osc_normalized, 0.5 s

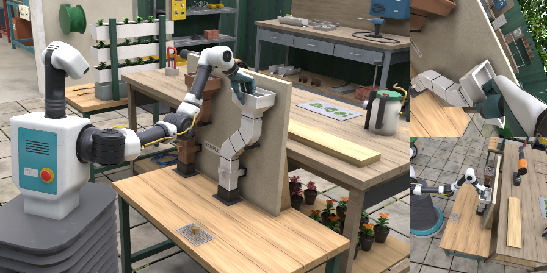R 609 -482 518, -10 -29 -95, 94 -34 1, 0, tips 16 42 124, 22 54 125, 4 51 125, -12 48 121, -28 49 109. Base. Camera -1127 -867 1059, 89 28 -37, 31 -95 2

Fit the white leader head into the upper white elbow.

[0.001, 0.001, -0.062, 0.000, 0.000, 0.000, 0.99, 0.000, 0.000, 0.000, 0.000, 0.000, 0.000, 0.000, 0.000, 0.000, 0.000, 0.000, 0.000, 0.000, 0.000, 0.000, 0.000, 0.000, 0.000]
